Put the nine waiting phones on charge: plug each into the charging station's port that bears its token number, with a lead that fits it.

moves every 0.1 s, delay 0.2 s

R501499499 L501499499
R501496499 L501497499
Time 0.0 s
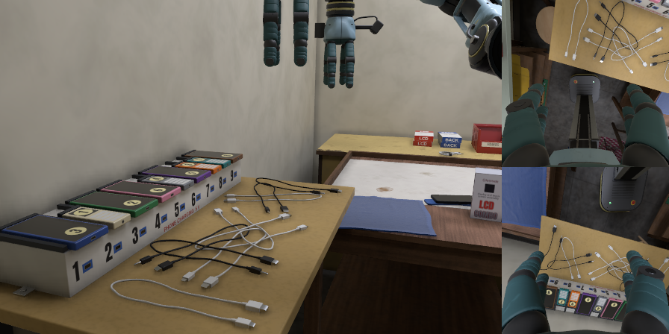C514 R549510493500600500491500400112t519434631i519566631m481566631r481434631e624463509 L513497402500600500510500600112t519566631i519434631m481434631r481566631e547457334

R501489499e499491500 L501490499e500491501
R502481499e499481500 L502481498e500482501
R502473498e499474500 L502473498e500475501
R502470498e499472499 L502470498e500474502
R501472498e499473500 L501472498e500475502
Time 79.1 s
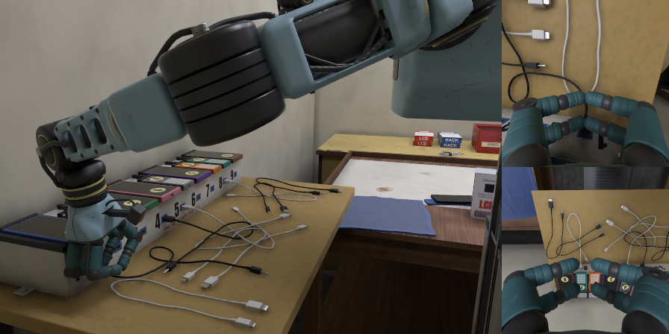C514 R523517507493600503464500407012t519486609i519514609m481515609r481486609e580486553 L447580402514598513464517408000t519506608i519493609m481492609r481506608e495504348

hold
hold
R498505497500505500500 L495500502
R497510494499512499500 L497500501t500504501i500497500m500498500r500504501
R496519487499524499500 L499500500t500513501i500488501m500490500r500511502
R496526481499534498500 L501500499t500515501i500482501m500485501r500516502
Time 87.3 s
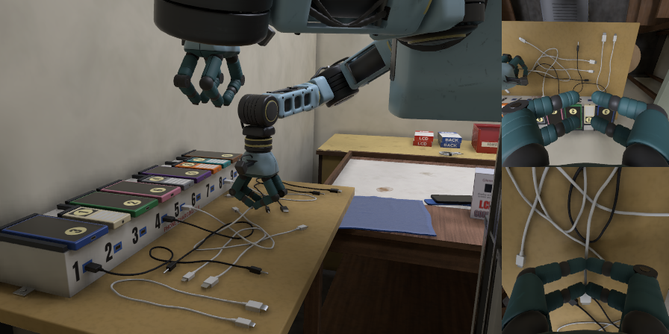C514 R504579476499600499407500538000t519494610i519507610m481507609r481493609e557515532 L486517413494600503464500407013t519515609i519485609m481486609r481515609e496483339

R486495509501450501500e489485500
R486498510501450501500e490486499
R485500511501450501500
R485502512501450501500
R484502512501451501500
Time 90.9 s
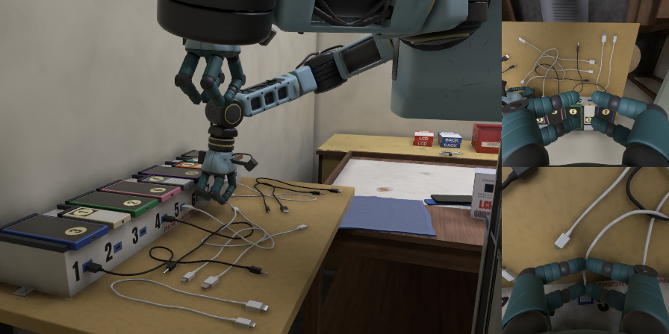C514 R480581489488599498463494407000t519495610i519507610m481507608r481493609e549506529 L487517413493600503464500407013t519515609i519485609m481486609r481515609e496483339

R497499502t500504497m500497498 L499506503500494500500
R499499502t500499498i500499498m500501499r500499499 L498513504500487499500
R500499501t500489499i500509499m500510500r500491500 L495525508500475498500
R501499500t500487499i500515499m500515501r500485500 L493535510500465497500
R502499500t500484500i500515500m500516502r500484501 L492542512500457497500
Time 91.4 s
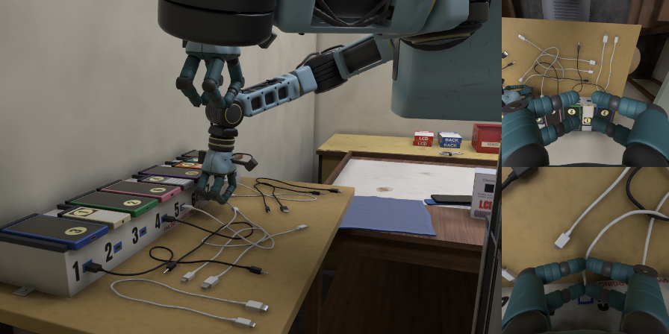C514 R480581489488599498463493407000t519494610i519507610m481507608r481493609e549506529 L486519414493600502470500405013t519515609i519485609m481486609r481515609e495483339

R503500499t500490500m500514501r500488500e498497500 L491546512500453498500e495515511
R504497499499500499500t500495500m500506500r500495500 L491547513501451498500
R504494499m500501500r500499500 L490548512501450498500
R506487499499500497500 L488548512502450498500
R508479498499500497500 L486549511503450498500
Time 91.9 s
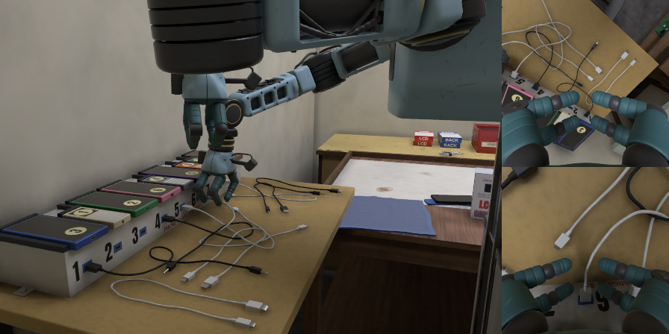C514 R480581489488599497463493407030t519477609i519523609m481524609r481476609e549506530 L482536419498600499530500405013t519515609i519486609m481486609r481515609e493490344

R512467497499500497500 L484549510503453499500
R518457498499500497500t500505500i500495500m500495500r500505500 L484549510503458500500
R527448504 L483549509502469500500
R535444512501500498500t500505500i500495500m500495500r500505500 L483548509502480501500e499517514
R541443522t500505500i500495500m500495500r500505500 L485542508501490501500
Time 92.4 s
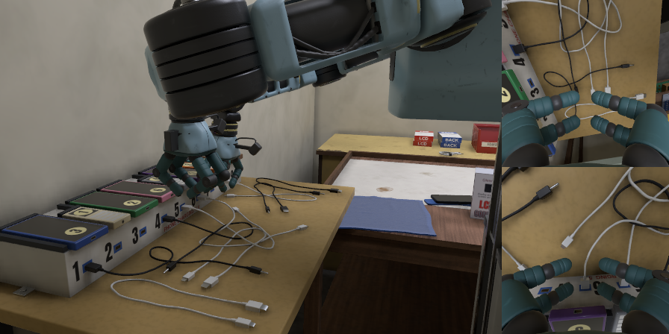C514 R485568488492600496463493407026t519479609i519522609m481521609r481479609e552500535 L475560424502600502588499453013t519515609i519486609m481486609r481515609e493501350

R544445528502499499500t500501500i500499500m500499500r500501500e535473531 L488532506
R545446532502499499500t500504498i500494497m500495497r500505497e539472529 L493520504
R545447533503499499500t500502500i500497500m500498500r500502500
R546447533t500503498i500495497m500495498r500504498 L500503500
R545447532503500498500t500505497i500492495m500492496r500508496
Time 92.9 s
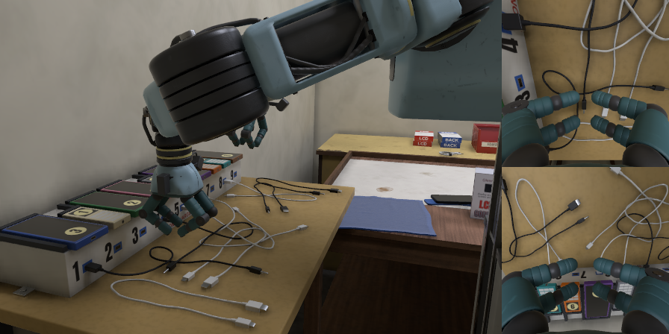C514 R500547497491600498463495407017t519484609i519517609m481517609r481483608e564491546 L469574427502600502593499465013t519515609i519486609m481486609r481515609e493505354

R544448532t500500501i500501501m500500501r500500501
R541452530503499498500
R534461524
R524472517
R514484509
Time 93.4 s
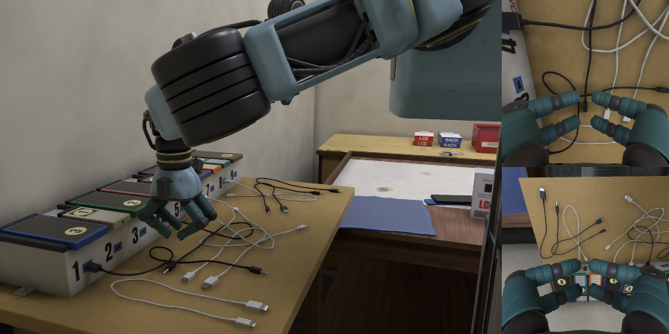C514 R519525510492600501464498407009t519487608i519512608m481512608r481488607e585482554 L469575427501600503593500464013t519515609i519486609m481486609r481515609e493505354

hold
hold
hold
hold
hold
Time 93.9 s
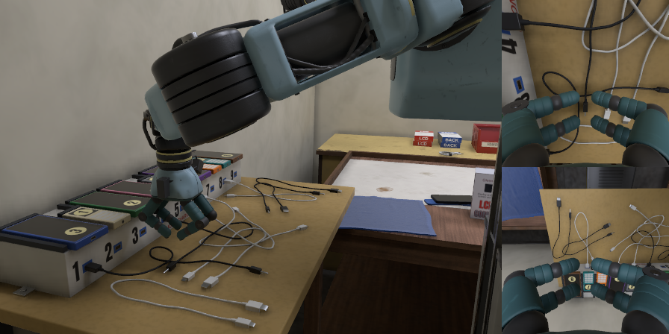C514 R525517515493600502464499407012t519486609i519515609m481514609r481486609e592480555 L469575427501600503593500464013t519515609i519486609m481486609r481515609e493505354

hold
R501499499
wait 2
L504503506502501500500
L508507514503503499500
L512514522504505498500
L514519525504506498500
L511522519
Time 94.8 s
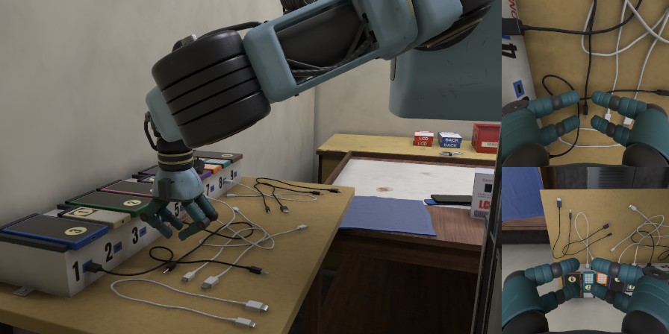C514 R525517515493600502464500407012t519486609i519515609m481514609r481486609e591480555 L470576429501600504593500463013t519515609i519486609m481486609r481515609e493506355

L507522510502502500500
L504519503
R501499498 L503515499
L507509497501499500500
L510505496501498500500
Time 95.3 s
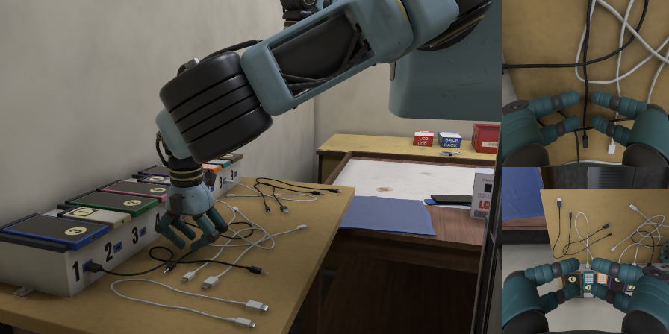C514 R525517515493600502464500407012t519486609i519515609m481514609r481486609e591480555 L474585436504600507591500458013t519515609i519486609m481486609r481515609e493511361

L510499495500497500500
L508494495
L503487494500498500500
L499481493499498500500
L494477487498496501500
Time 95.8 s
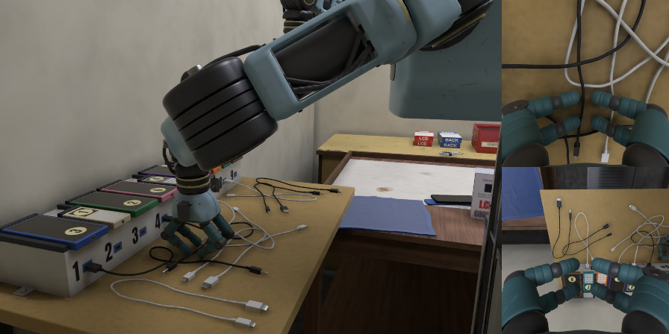C514 R525517515493600502464500407012t519486609i519515609m481514609r481486609e591480555 L477587435503600508592500461013t519515609i519486609m481486609r481515609e494512359

L490476480497494501500
L489478478496494501500
L490482479496495501500
L494488487
L497494493499498500500
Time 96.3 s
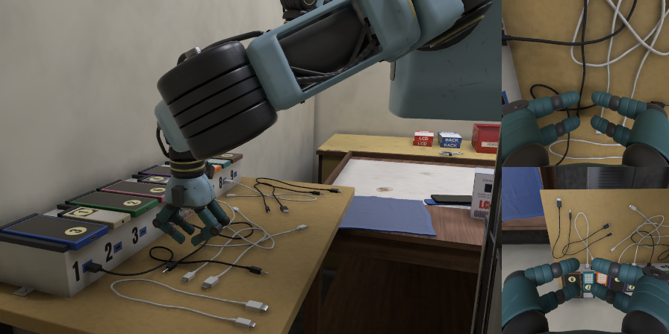C514 R525517515493600502464499407012t519486609i519515609m481514609r481486609e591480555 L474578429502600505594500466013t519515609i519486609m481486609r481515609e494508354

L500498497499499500500
hold
hold
hold
L502508504500505500500
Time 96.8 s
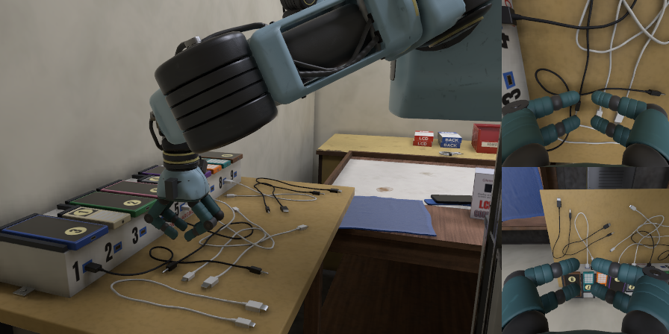C514 R525517515493600502464500407012t519486609i519515609m481514609r481486609e591480555 L472575426501600503595500469013t519515609i519486609m481486609r481515609e494506352

L503516508500511500500e497504511
L504524511500515500500
L503525510501516501500
L501521504501511501500
L499516497
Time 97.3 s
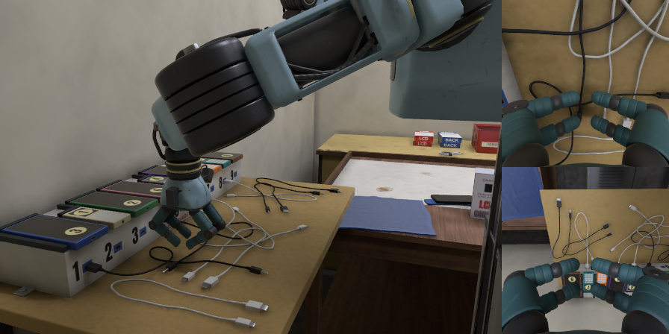C514 R525517515493600502464500407012t519486609i519515609m481514609r481486609e591480555 L473581428502600502591500458013t519515609i519486609m481486609r481515609e493508355

L497509492500502500500
L496506490
L496504491
L496503494
L496502497
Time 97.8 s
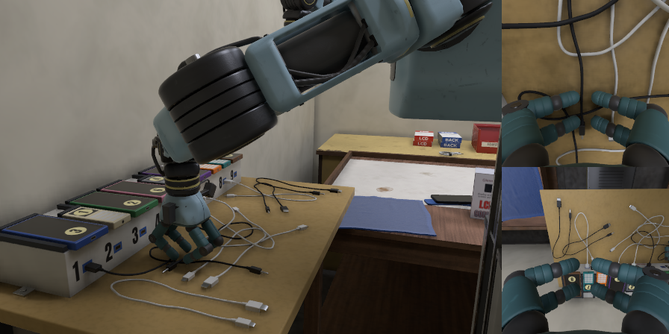C514 R525517515493600502464500407012t519486609i519515609m481514609r481486609e591480555 L472587427502600503587500451013t519515609i519486609m481486609r481515609e494510356

L496502500
L498501500
hold
hold
Lm500499501
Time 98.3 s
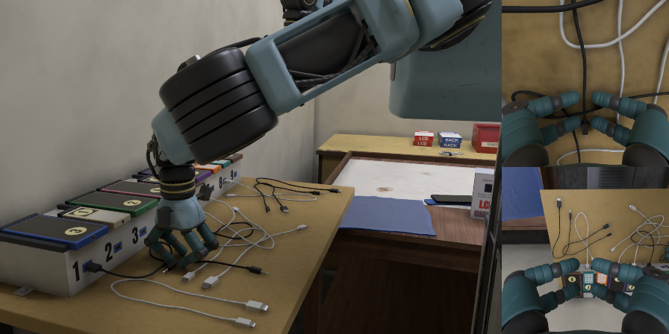C514 R525517515493600502464500407012t519486609i519515609m481514609r481486609e591480555 L470588426502600502587500451013t519515609i519486609m481486609r481515609e494510356

L501500499
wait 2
Lt500495500i500505500m500505500r500495500
hold
Lt500495500i500505500m500505500r500495500
Lt500495500i500505500m500505500r500495500
Lt500495500i500505500m500505500r500495500
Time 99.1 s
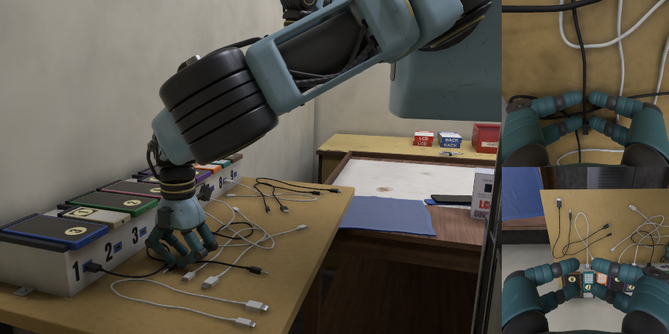C514 R525517515493600502464500407012t519486609i519515609m481514609r481486609e591480555 L470588426501600502587500451005t519510609i519489609m481489609r481511609e494510356

Lt500495500i500505500m500500501r500500501
Lt500495500i500505500m500499500r500501500
L501501500t500494499i500506499
Li500507498
Lt500495496i500507495m500506497r500494497
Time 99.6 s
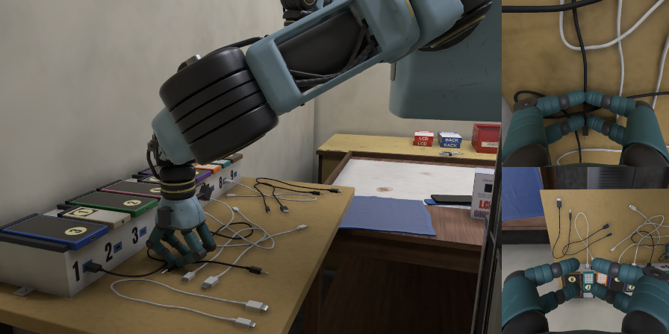C514 R526517515493600502464500407012t519486609i519515609m481514609r481486609e591480555 L470588426501600502587500451000t519506611i519493611m481491610r481510610e494510356

Lt500490491i500515487m500514490r500486490
Lt500486485i500521478m500520482r500480482
L501500499
L501498499t500488488i500519482m500515486r500486487
L501492499t500489490i500517484m500514488r500487489
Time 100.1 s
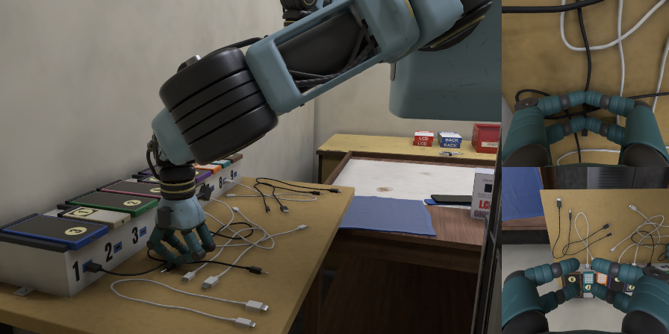C514 R525517515493600502464500407012t519486609i519515609m481514609r481486609e591480555 L470588426502600503587500451000t519504610i519494610m481495608r481505607e494510356

L501484499t500488489i500518483m500514487r500486488
L501480499t500490492i500516487m500512490r500488491
L501480499t500492493i500513489m500509492r500491493
L501486500t500493495i500510492m500507495r500494495
L501492500t500494495m500506495r500494495
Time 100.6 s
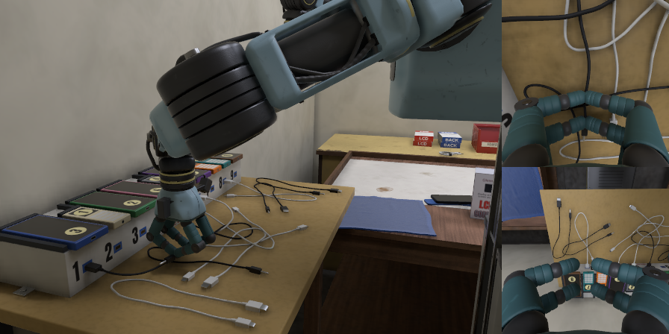C514 R525517515493600502464500407012t519486609i519515609m481514609r481486609e591480555 L471583426501600503587500451000t519504610i519494610m481494608r481506608e494508355

Lt500493495m500507495
Lt500493494i500511491m500508494r500492494
Lt500492494i500512491
Li500512490m500509493r500491493
Lt500492493i500513489m500509492
L501497500500503501500t500491493m500510492r500490492
L503493503500508501500t500491492i500514488m500510491
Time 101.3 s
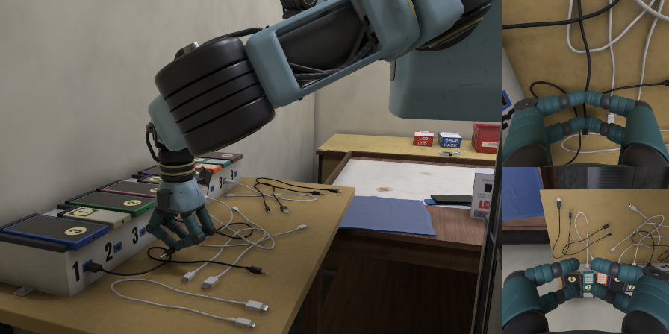C514 R525517515493600502464500407012t519486609i519515609m481514609r481486609e591480555 L471580426502600503587500451000t519505610i519494610m481494608r481506608e494507354

L505487508499518501500m500511491r500489491
L507480515498530501500i500515487m500511490e491490513
L509476521498540502500t500490492m500512490r500488490
L510476526499546501500t500490491i500516486m500512489
L511477529499548501500t500489491m500513489r500487489
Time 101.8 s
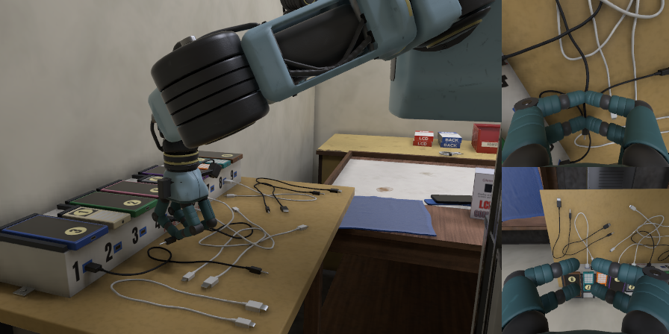C514 R525517514493600502464500407012t519486609i519515609m481514609r481486609e591480555 L472575430500600501573501431000t519504610i519494610m481494608r481506608e492506356

L511480531500548500500t500489490i500517485m500513488r500487488
L512483534500546500500m500514488
L514486539500544500500t500488490i500518484m500514487r500486487
L516489546500540499500t500488489i500518483e494493545
L519492552500535498500m500515486r500485486
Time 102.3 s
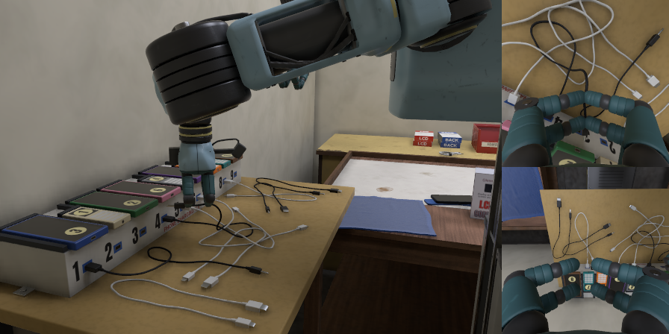C514 R525517515493600502464500407012t519486609i519515609m481514609r481486609e591480555 L477567443500600500511500401000t519504610i519494610m481495608r481506608e488502366

L518496553499526496500t500487488i500519482m500515485
L517500552499517495500i500519481m500516485r500484485
L509504544499509495500m500516484r500484484
L501508532500504496500t500486487i500520480
L495509519500501497500m500517483r500483483
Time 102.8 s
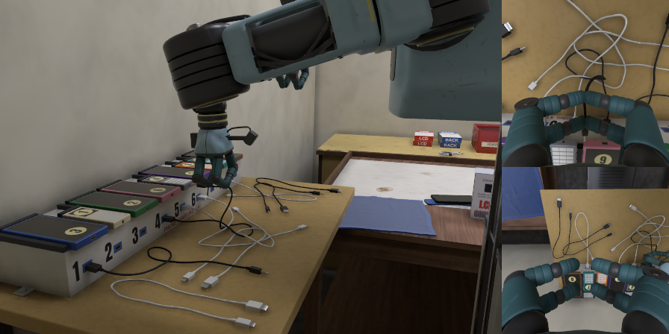C514 R525517515493600502464500407012t519486609i519515609m481514609r481486609e591480555 L484565465505600498468499405000t519504610i519494610m481495608r481506608e488501388

L493507509i500521479
L494503503t500486486i500521478m500518482r500483482
L497501500
hold
hold
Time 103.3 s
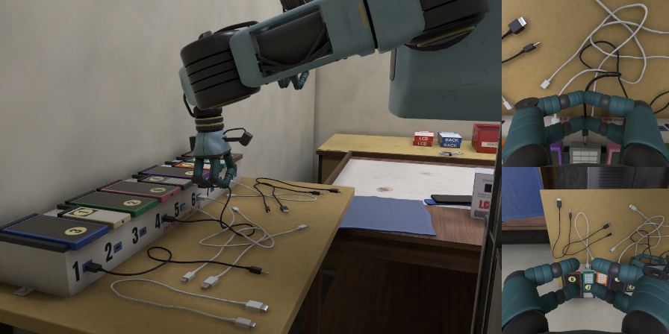C514 R525517515493600502464500407012t519486609i519515609m481514609r481486609e591480555 L482568472509600497466500406000t519504610i519494610m481495608r481506608e492502399

hold
hold
hold
L500499498
hold
L500499498
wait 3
L499500499500501499500
L498500499499501498500
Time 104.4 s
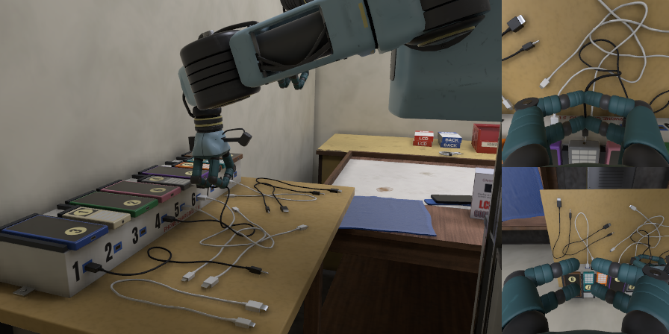C514 R526517515493600502464499407012t519486609i519515609m481514609r481486609e591480555 L482568472508600497466500406000t519504609i519494610m481495608r481506608e492502399

L497499500499501498500
L496499500
L496499500500500499500
L497499500
L498499500
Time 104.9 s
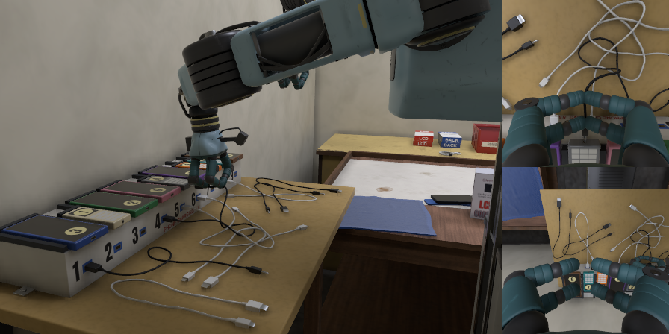C514 R525517515493600502464499407012t519486609i519515609m481514609r481486609e591480555 L481568473511599496465500406000t519504609i519494610m481495608r481506608e492502401

hold
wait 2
L499500499
L497499500
L495499500
L493499501500500499500
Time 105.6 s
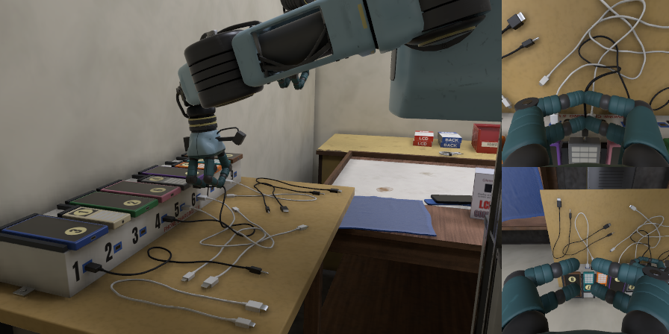C514 R526517515493600502464499407012t519486609i519515609m481514609r481486609e591480555 L480568473511599496465500406000t519504609i519494610m481495608r481506608e493502402

L492499502
L492499502
L492499501
L491499501500499500500
hold
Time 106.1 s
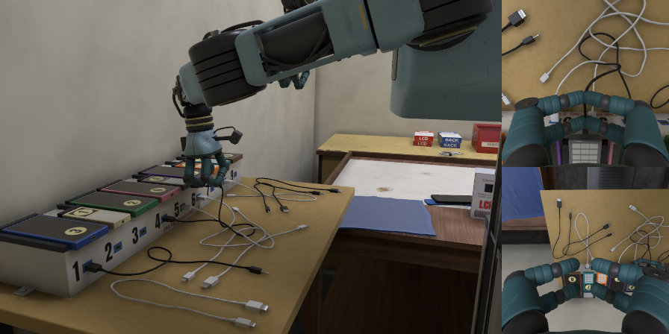C514 R526517515493600502464499407012t519486609i519515609m481514609r481486609e591480555 L478567474512599495465500406000t519504609i519494610m481495608r481506608e494502404

hold
L495499500500500500500
hold
hold
Lr500482482
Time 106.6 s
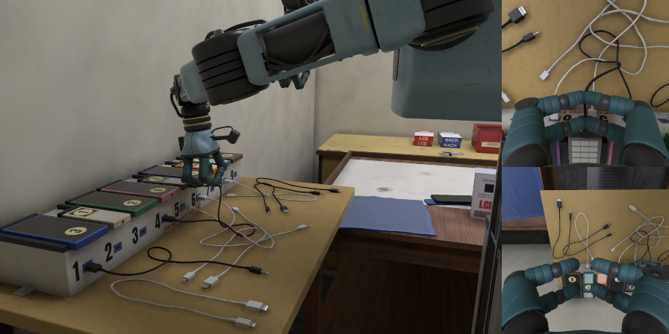C514 R526517515493600502464499407012t519486609i519515609m481514609r481486609e591480555 L477567474513599495466500406000t519504609i519494610m481495608r481506608e494501405

Lt500486487i500520479m500517482r500483482
L496499499t500493492i500513486m500510489r500489489
L497499499t500507497i500497495m500495497r500504497
L499499499t500515499i500485499m500483500r500516500
L501500498t500515500i500481500m500481501r500518501
Lt500514502i500485502m500482502r500517502
R502498498 L504499497t500507501m500492501r500508501
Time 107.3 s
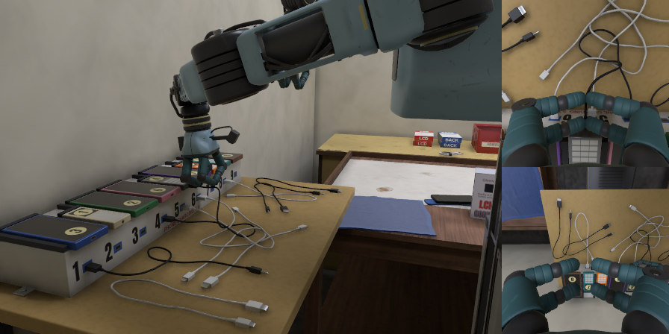C514 R526517515493600502464499407012t519486609i519515609m481514609r481486609e591480555 L477567474513599495466500406003t519510607i519491607m481491606r481509607e494501405

R503497498 L505497497m500498501r500502501
R502498498501499500500 L504495497500500501500
R501502498500495500500 L504490496501500503500m500501500r500499500
R500508498500489499500 L504484494502500505500t500495500i500505500m500505500r500495500
R501516497500478499500 L506476484502500506500m500505500r500495500
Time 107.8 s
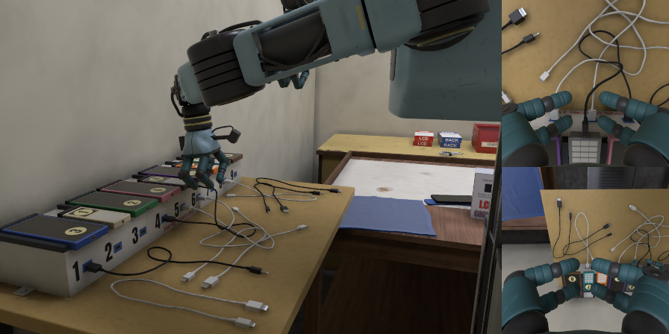C514 R526517515493600502465500406012t519486609i519515609m481514609r481486609e591480555 L478567474512599495466500406031t519523609i519477609m481476609r481524609e493501404

R502524496500467498500 L508469473502500505500t500495500m500505500r500495500e485486464
R502530495500458498500 L508463459502500504500t500495500i500505500m500505500r500495500
R501533495501454498500 L509459448501501504500i500504500m500505500r500495500
R500535495501452498500 L509456442501501503500t500497498i500505498m500505497r500495497
R498535495501451499500e495508499 L509455440501500503500t500499500i500502500m500502500r500498500
